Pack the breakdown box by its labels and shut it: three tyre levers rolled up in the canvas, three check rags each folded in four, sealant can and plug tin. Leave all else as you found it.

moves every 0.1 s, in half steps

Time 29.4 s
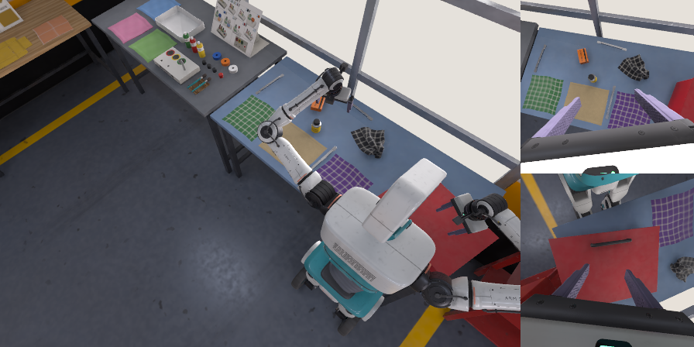C561 R662807353493598516473483595085e694743272 L564770477516593534590500457128e495749429

R486514498499530520500
R486514496499530520494
R486514496499528520500
R486514498499528522494
R486514500499528522500
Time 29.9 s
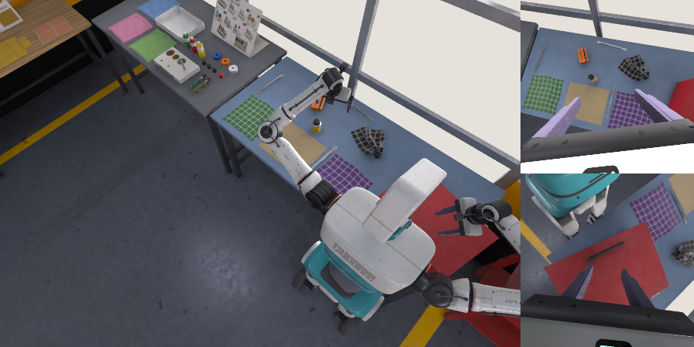C561 R658811352477595519508482598067e695748268 L564770477516593534590500457128e495749429

R488514500497528520494
R488514498497530520500e499512480
R488512498499530520494
R486512500499528520500
R486514500499528520494
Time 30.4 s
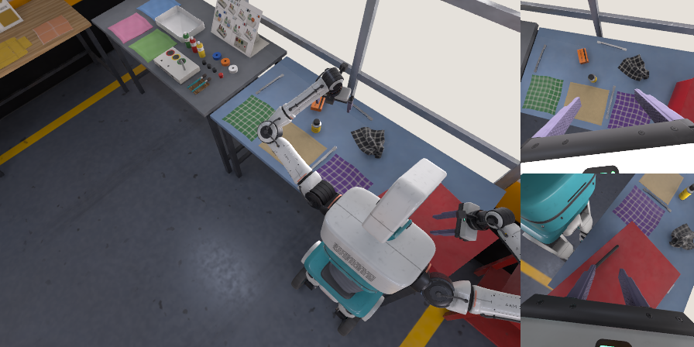C561 R655814352467591525534488593055e696753263 L564770476516593534590500457128e495749429

R488514500499530520500
R488512500499530520495
R488512500499528520500
R488512500499528520500
R490512500499530520500
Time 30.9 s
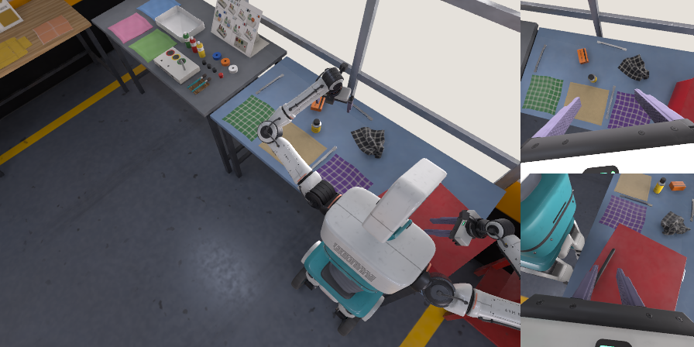C561 R651818352457583535563500578044e695759256 L564770477516593534590500457128e495749429

R490512500499530520500
R490512500499528520500
R488512500497528520500
R490512502497526518500
R492510502499524516500
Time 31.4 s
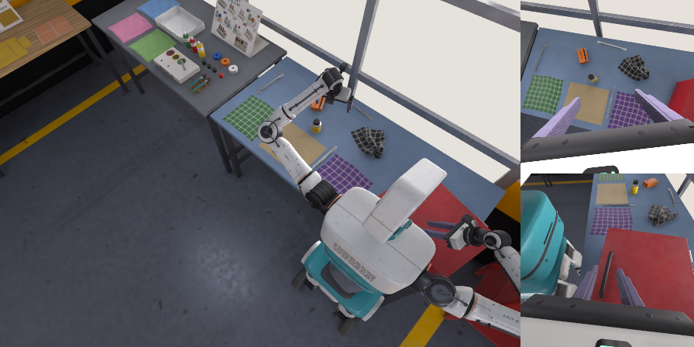C561 R648822353453576545580514558044e692765249 L564770477516593534590500457128e495749429

R494508500500520512500
R496506500500514510500
hold
hold
R500500500
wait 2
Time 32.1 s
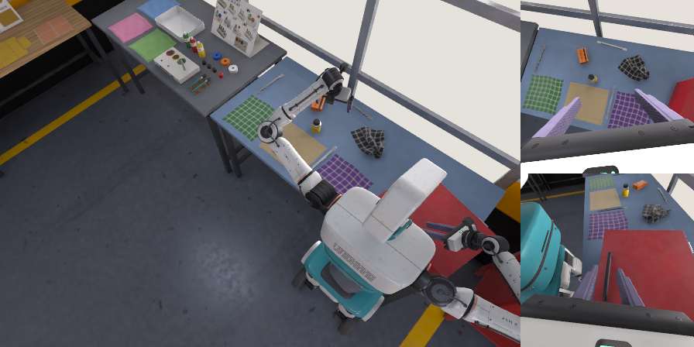C561 R647823353453573550584519551044e690767245 L564770477516593534590500457128e495749429

hold
R492520506
R486542514500502500500e513492524
R483548519
R483546521
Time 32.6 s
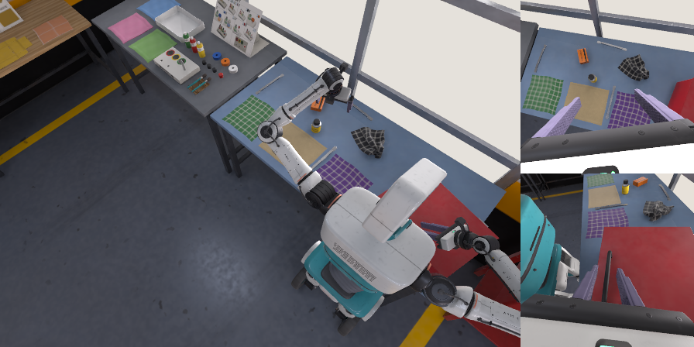C561 R644831356453573550584519551044e693766250 L564770477516593534590500457128e495749429

R481544523
R481538523
R486522512
hold
hold
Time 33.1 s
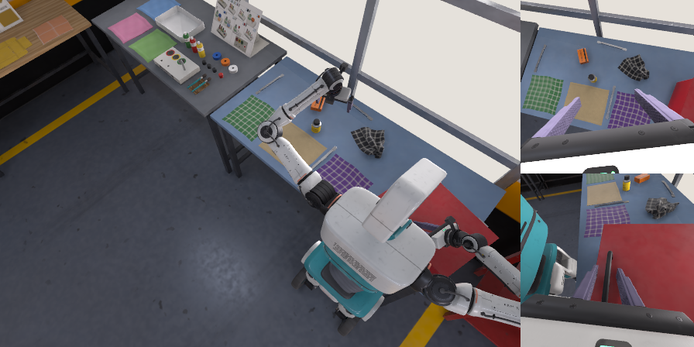C561 R641838360453573550584519551044e697766259 L564770477516593534590500457128e495749429

R500500500
hold
R500500500500500500460
R500500500500500500460
R500500500500500500460
hold
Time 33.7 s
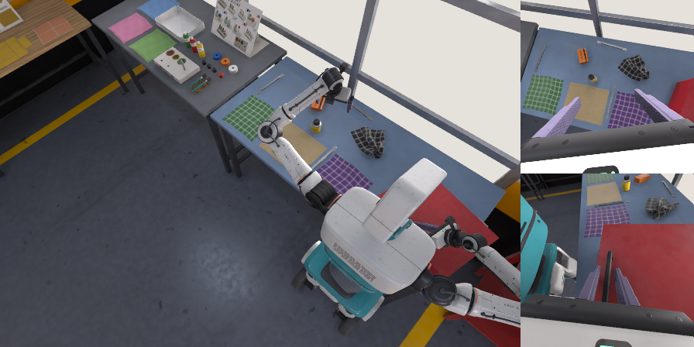C561 R641838360453573550584519551034e697766259 L564770476516593534590500457128e495749429

R500500500500500500477
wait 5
R496500498500498500500
R492500494500496500500
R486500490500492500500
R480500487498490500500
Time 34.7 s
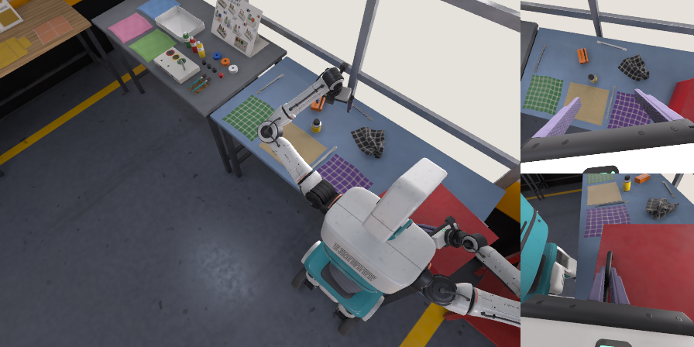C561 R641838360453573550584519551012e697766258 L564771477516593534590500457128e495749429

R473500483498486500500
R467498477498484500500
R461498473498480502500
R455498471498480504500
R453498470498480504500
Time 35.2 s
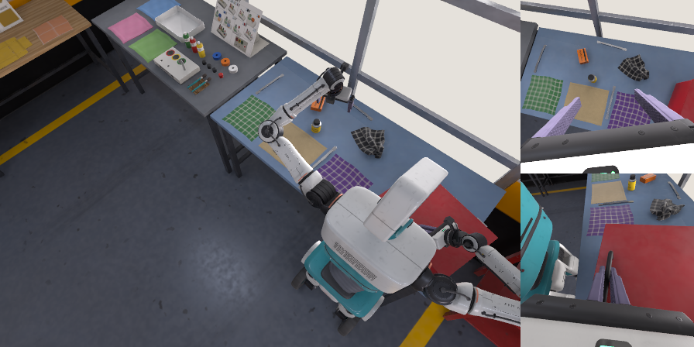C561 R640838359452573548582518555013e697766259 L564771477516593534590500457128e495749429

R453498472498478502500
R453498472498478504500
R453498472498480504500
R453500472498480504500
R453500472498478504500
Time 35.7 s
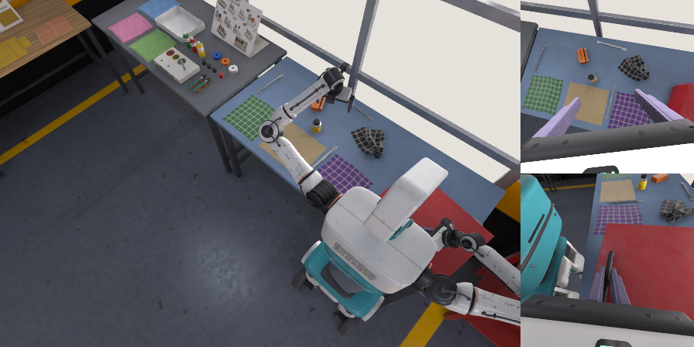C561 R636838356449574544577517561013e697766260 L564771477516593534590500457128e495749429

R453500474498478504500
R455500475498480504500
R457500475498482504500
R459500477498484504500
hold
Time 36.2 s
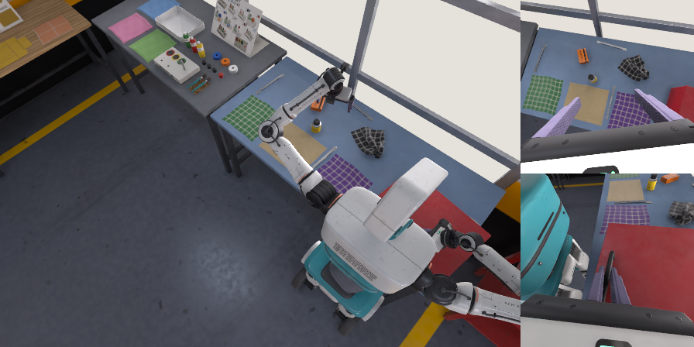C561 R633838354446574540573518566015e698766260 L564771477516593534590500457128e495749429

R465500481500486504500
hold
hold
R471500485498494504504
R476498487498498504500
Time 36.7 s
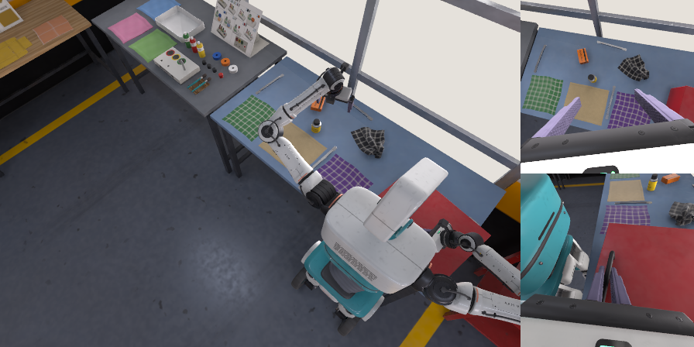C561 R633838354446574541574518565014e697766260 L564771477516593534590500457128e495749429

R482498489500502504500
R486498492500502504504
R492498494500506504500
R496498496500508502500
R498498496500504502504
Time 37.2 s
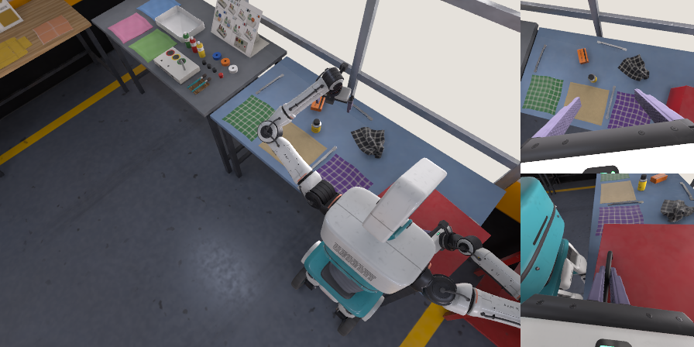C561 R633838354449573545579518559012e697767258 L564771477516593534590500457128e495749429

hold
hold
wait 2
R500488500500500500500
R504476502502500498500
R508458506504500496500
